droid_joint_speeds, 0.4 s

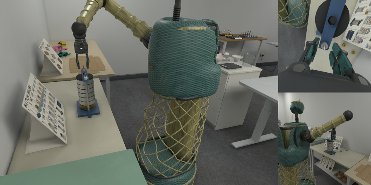R joints 140 49 42 125 113 69 -24, 586 -233 285, -1 0 -100, 99 -14 -1, 42. Torso joints 632. Base. Camera 812 995 698, -42 -79 -45, -89 45 4

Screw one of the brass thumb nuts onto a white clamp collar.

[-0.09, -0.06, 0.02, -0.36, 0.08, 0.06, -0.19, 0.63, -0.001, 0.000, 0.000, 0.000]
